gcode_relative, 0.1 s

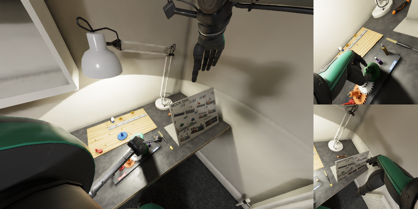R 489 86 524, 0 0 -100, 100 0 0, 96, tips 15 -12 123, 21 106 124, 4 106 125, -13 107 122, -28 104 102. L 348 290 77, 3 -1 -100, -72 -69 -2, 16, tips 15 -25 124, 15 -68 125, 6 -44 70, -10 -40 62, -22 -39 57. Base. Camera 94 41 671, 69 38 -62, 47 -88 -2

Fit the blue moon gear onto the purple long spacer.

T2 G91 G1 X0.1 Y0.0 Z0.3 A0.0 B0.0 C0.0 S15.4
T2 M100 (middle) 0.5 -0.1 1.0
T2 M100 (ring) 0.1 0.1 1.5
T2 M100 (little) -0.1 0.3 1.1
